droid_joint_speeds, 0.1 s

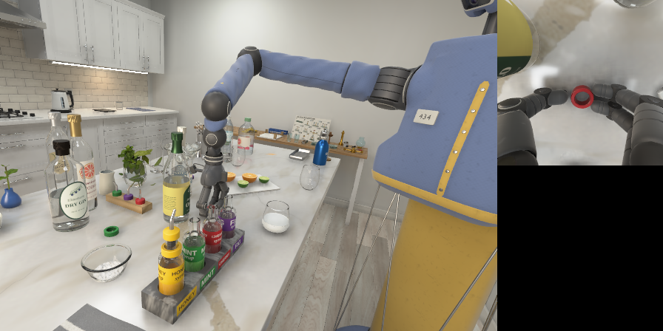R joints 104 53 -124 110 -68 0 -78, 682 -384 2, -2 -2 -100, -73 -68 3, 37, tips 0 -31 158, 15 29 160, -15 29 160. Torso joints 774. Base. Camera 967 363 423, -46 -84 -29, -88 46 9

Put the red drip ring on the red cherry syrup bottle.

[0.01, 0.01, 0.01, 0.01, -0.01, 0.01, 0.00, 0.80, 0.000, 0.000, 0.000, 0.000, -0.021, 0.000, 0.000, -0.016, 0.000, 0.000, 0.000, 0.000, 0.00]
